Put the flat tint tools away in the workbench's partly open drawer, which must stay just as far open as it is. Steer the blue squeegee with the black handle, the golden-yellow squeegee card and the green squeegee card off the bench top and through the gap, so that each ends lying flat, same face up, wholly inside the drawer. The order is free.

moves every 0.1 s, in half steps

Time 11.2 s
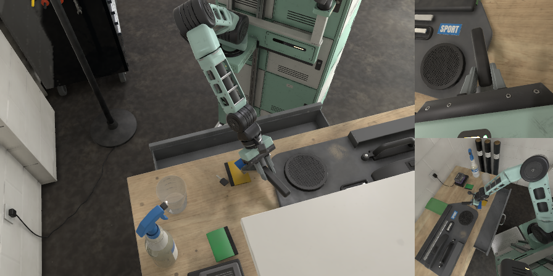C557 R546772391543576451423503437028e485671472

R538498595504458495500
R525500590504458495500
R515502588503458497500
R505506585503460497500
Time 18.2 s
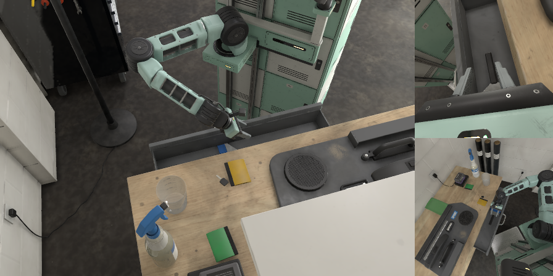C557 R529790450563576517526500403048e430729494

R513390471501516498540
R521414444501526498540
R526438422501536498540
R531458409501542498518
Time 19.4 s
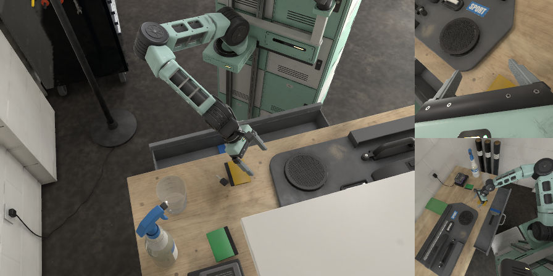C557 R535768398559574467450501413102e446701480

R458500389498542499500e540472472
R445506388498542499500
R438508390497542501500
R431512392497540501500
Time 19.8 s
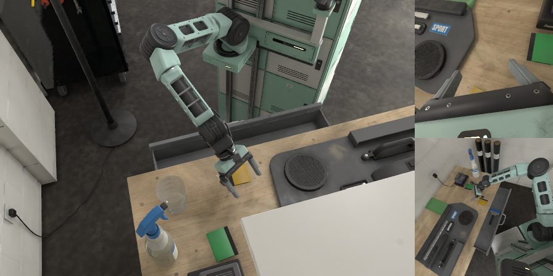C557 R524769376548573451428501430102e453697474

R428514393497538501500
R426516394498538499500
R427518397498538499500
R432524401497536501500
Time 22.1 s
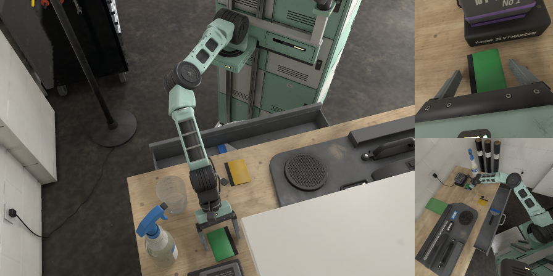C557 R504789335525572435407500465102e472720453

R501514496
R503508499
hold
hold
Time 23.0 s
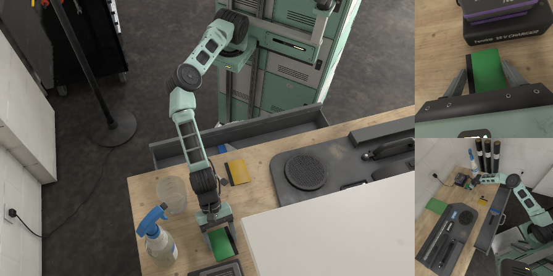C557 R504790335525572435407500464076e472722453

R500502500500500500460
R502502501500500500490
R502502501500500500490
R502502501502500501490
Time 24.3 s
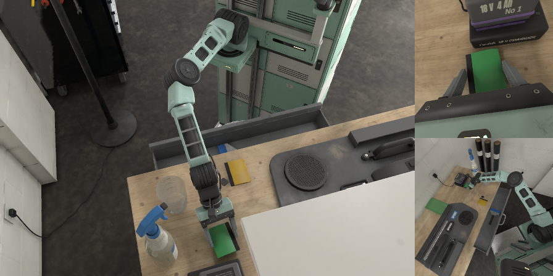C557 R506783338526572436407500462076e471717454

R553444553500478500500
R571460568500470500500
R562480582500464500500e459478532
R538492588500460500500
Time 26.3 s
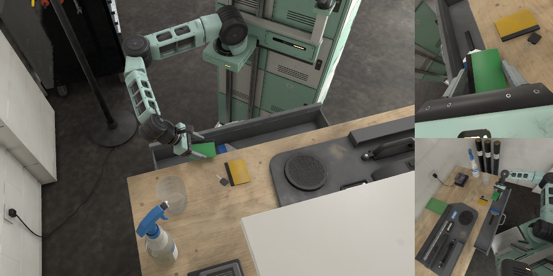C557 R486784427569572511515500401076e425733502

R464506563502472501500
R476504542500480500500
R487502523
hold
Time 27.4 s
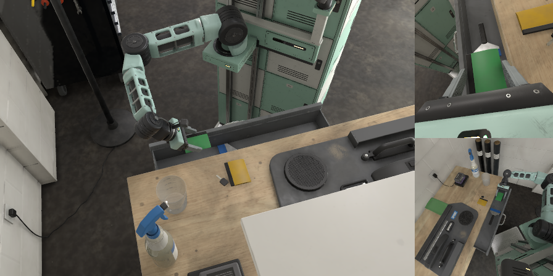C557 R481785434567572519527500404076e424734506

hold
hold
R502514501
R502532501
R502554501
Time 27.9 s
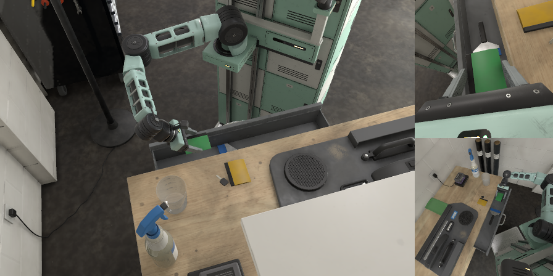C557 R481788434567572519527500404076e424736506

R501570503
R501584503
R504584501499500502500
R502586501
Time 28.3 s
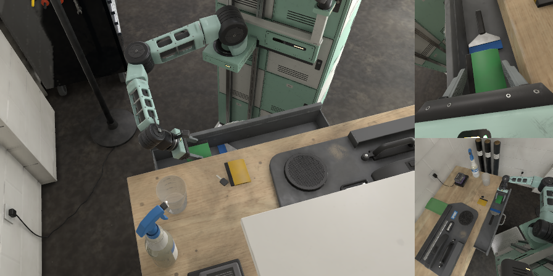C557 R481804434567572519527500404076e425744505

R501586503
R502582501
R502574501
R502558501
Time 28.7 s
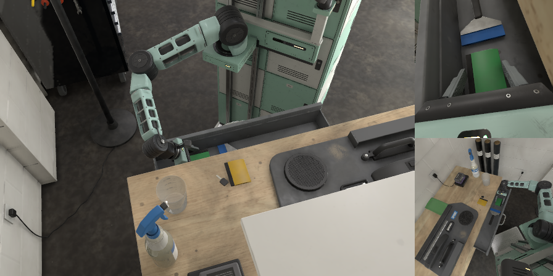C557 R481821434567572519527500404076e427754504

R502542501
R502526501
R501518503
hold
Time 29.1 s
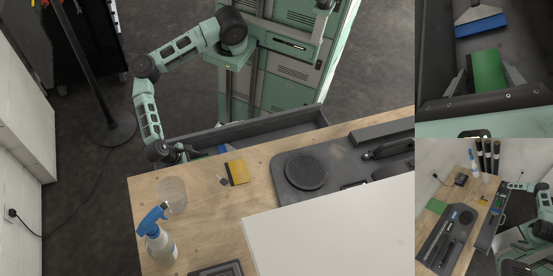C557 R481828434567572519527500404076e428758503

hold
R500498500
hold
hold
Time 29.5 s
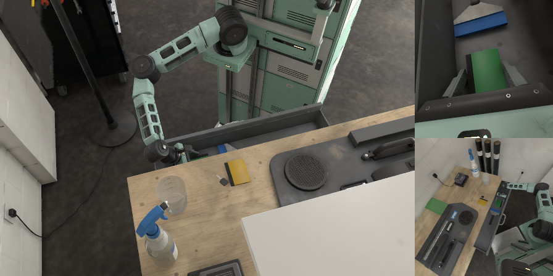C557 R481828434567572518527500404076e429758503

hold
R502498501500500500510
hold
hold
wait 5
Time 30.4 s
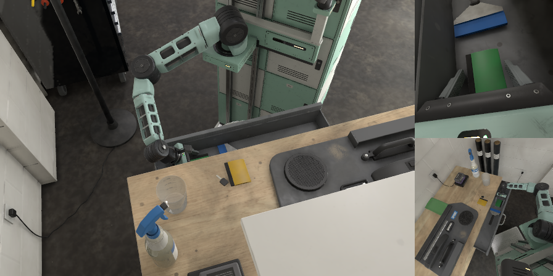C557 R481828434567572519527500404086e429758503

R504480501
R504458501
R502430501
R502412501
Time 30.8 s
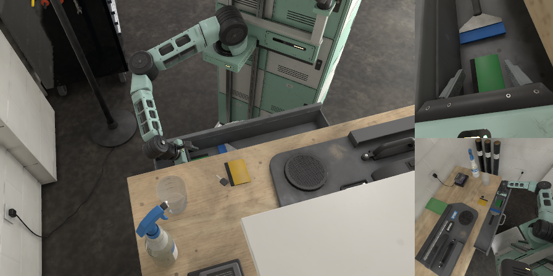C557 R481819434567572518527500404086e427754504

R502396501
R502386501
R502380501
R504380501500500500516
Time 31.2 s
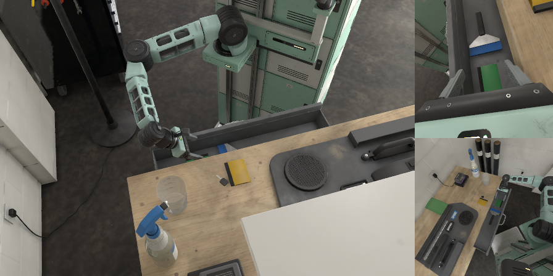C557 R481796434567572518527500404086e425741506

R506382502
R513384498500504500500
R537400497500516500500
R562422493500530500500
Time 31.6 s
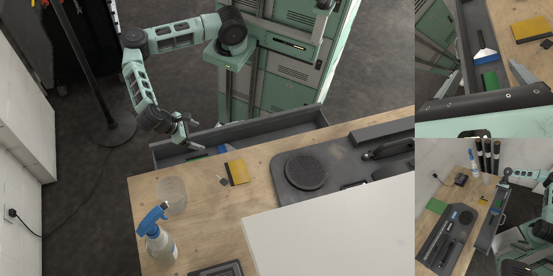C557 R486775434567573513520500402102e424729507

R577450492501538503500
R582466492501540503500
R584476492499540502500
R582480492499542502500
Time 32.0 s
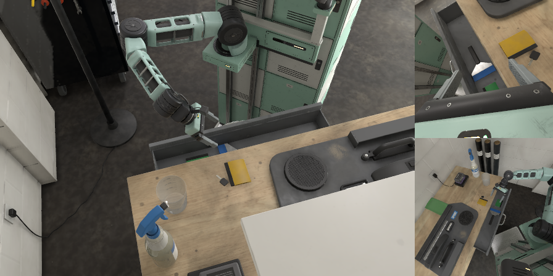C557 R501769432567574495493500400102e424719510

R576482490499542502500e514432503
R572484488499542502500e523418496
R565488485499540502500
R557490485501540503500
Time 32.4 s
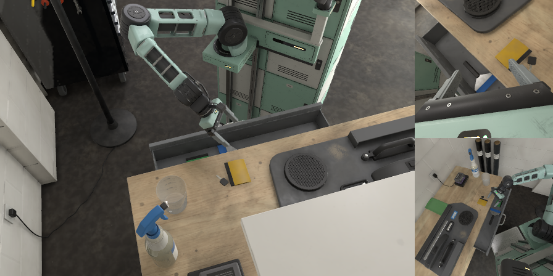C557 R513766430563575479468500405102e428704509

R545494482501542503500
R537496480501542504500
R529500479501540504500
R523502477501540503500
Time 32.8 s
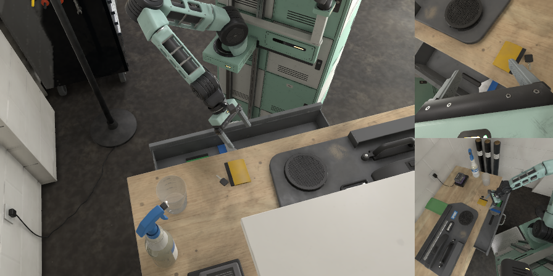C557 R522766425551577462440500420102e441682505

R511506476501540503500
R503508475501540503500
R495510473501542503500
R489512471501542503500
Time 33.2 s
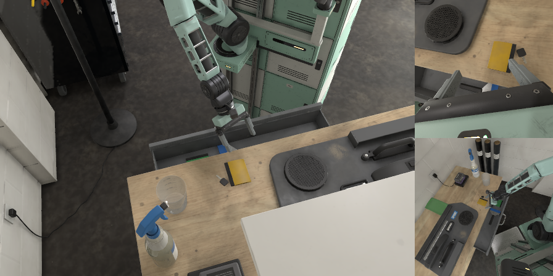C557 R522768420538578450420501440102e468660498

R484512469501540503500e636452467
R482514468501540503500e612474468
R481524463503542503500e605490457
R485536460503540503500e602506448
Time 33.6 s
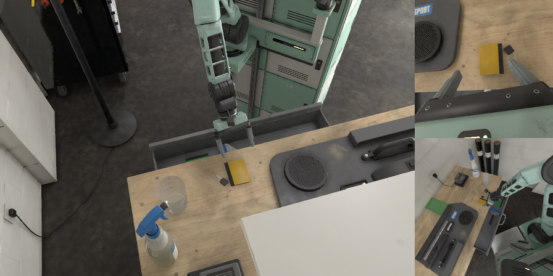C557 R518772413522579443406501465102e492653491

R489556460503530503500e593526432
R497568461501520503500e577540424
R502564471e556542433
R505548481e539534452
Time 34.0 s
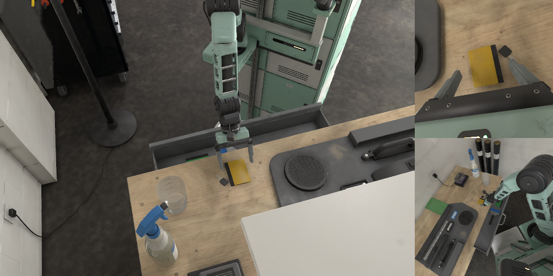C557 R518783406515580441403500476102e507659478

R503528492
hold
hold
hold
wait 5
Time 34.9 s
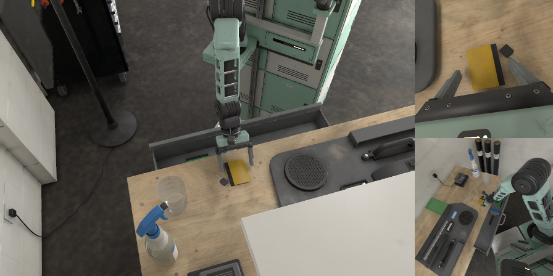C557 R518786405514580442403500476102e510662475

R499506502
R500514500
R500518500e514514484
R501518498e519514483
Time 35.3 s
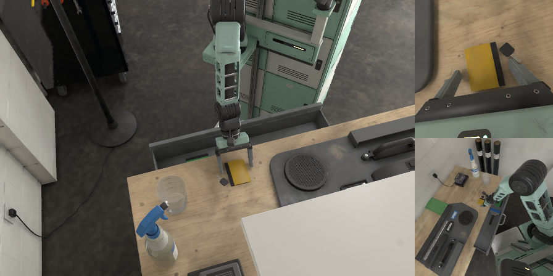C557 R518789404514580442403500476102e510664473

hold
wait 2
R502500501500500500460
R502500501500500500460
R502500501500500500460
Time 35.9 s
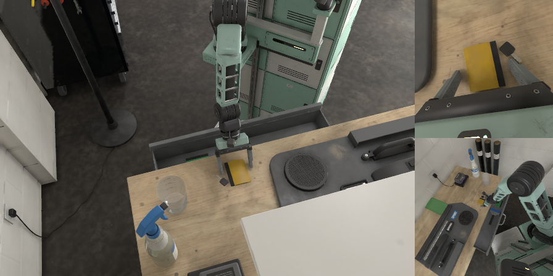C557 R518790404514580442403500476102e512665472

hold
R502500501500500500460
R502500501500500500490
R502500501500500500490
R502500501500500500490
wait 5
R501482504e506488513
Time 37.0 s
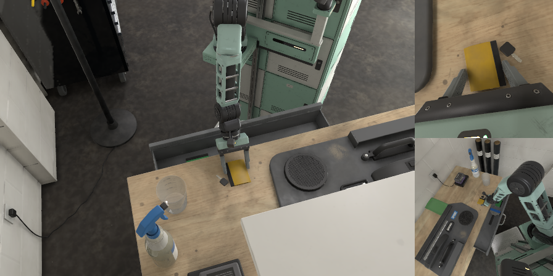C557 R518790404514580442403500476076e512665472

R500462506e507474528
R502440511500496500500
R508432518500492500500
R523438530500482500500
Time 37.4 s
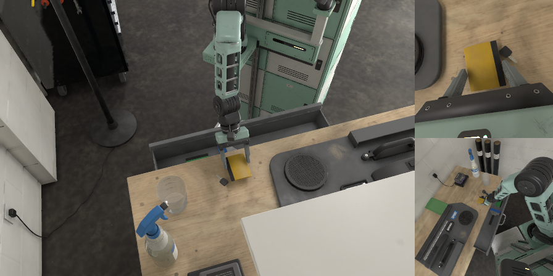C557 R518781406516580442404500474076e511658480

R539452538500470500500
R549472546500462500500
R553484547500460500500
R555494548500458500500
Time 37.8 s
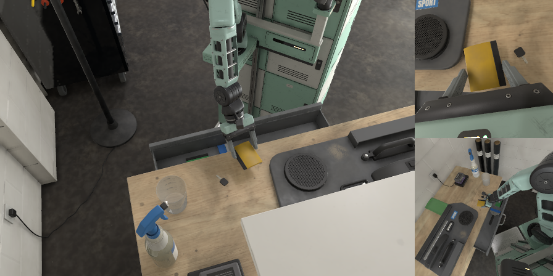C557 R527774414528580447412500452076e504653488

R553496547500458500500
R553498547501458498500
R554500550501460498500
R552504549501460498500
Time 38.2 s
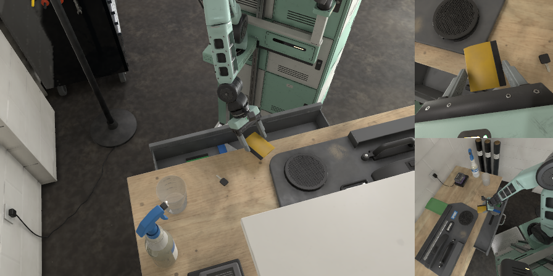C557 R537773424542580457429500429076e500652490

R552506549500460500500
R552508549500458500500
R552510549500458500500
R552512551500458500500
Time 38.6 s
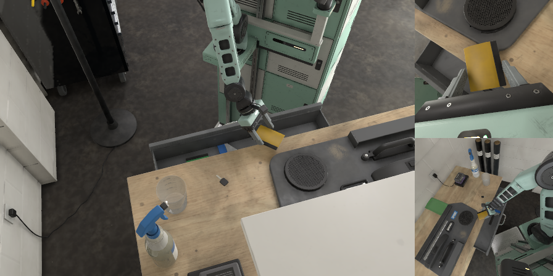C557 R546775432551580469449500414076e500653488

R550512550500460500500
R552514551500460500500
R550516550500460500500
R548518549500460500500
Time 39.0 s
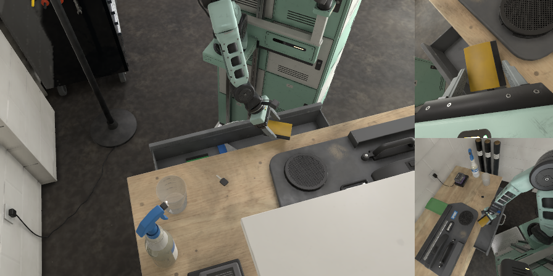C557 R557778443559580487478499402076e502655484

R548518549502458501500
R550520550502458501500
R548520549500460500500
R542520547500464500500
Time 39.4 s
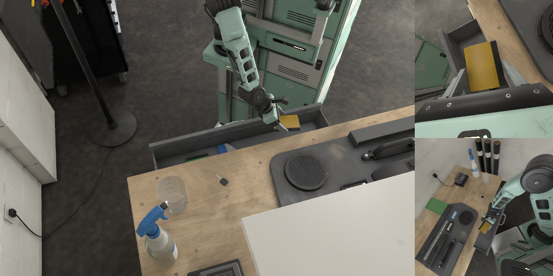C557 R567782453560580504507500400076e507659479

R538516542500468500500
R529512532500474500500
R521508523500482500500
R510504512500490500500
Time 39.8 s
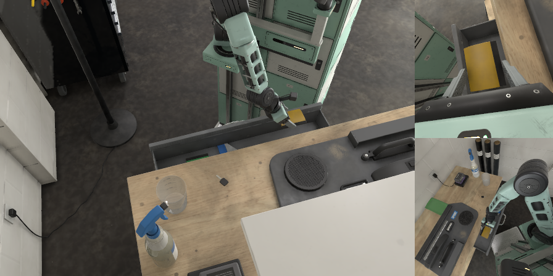C557 R573785460558580515526500403076e511661475

R505502504
hold
hold
hold
R501514503
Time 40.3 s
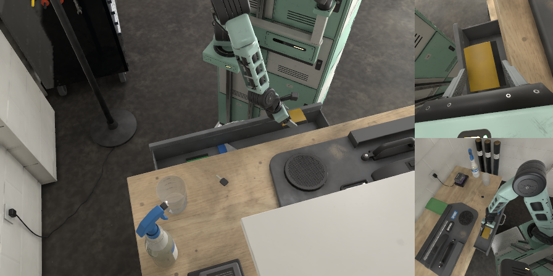C557 R573786460558580516527500404076e512662475

R501534503
R502556501
R500572500501502498500
R500582500
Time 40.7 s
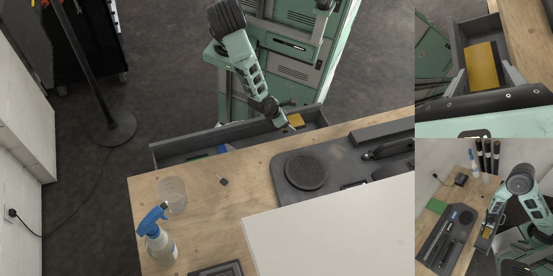C557 R573796460558580516527500404076e508671466

R499586502500500500500
R501586503
R501586503
R502582501
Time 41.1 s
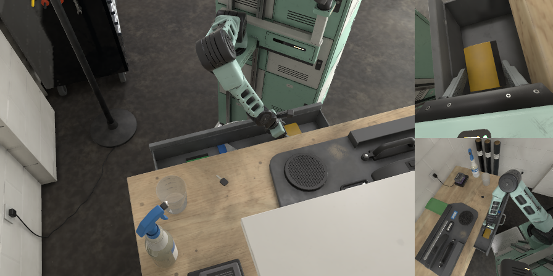C557 R573813460558580517527500404076e499691453

R500574500
R500558500
R499542502
R500526500
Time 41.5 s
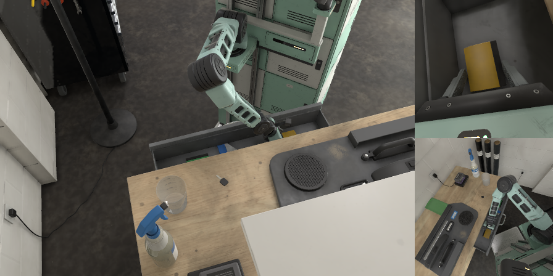C557 R573826460558580516527500404076e493707448

R502518501
R502510501
hold
hold
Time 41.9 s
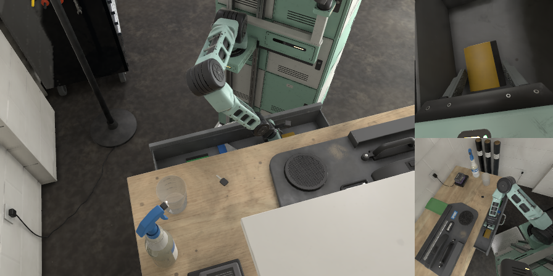C557 R573828460558580516527500404076e492711448

R499500502500500500510
hold
hold
hold
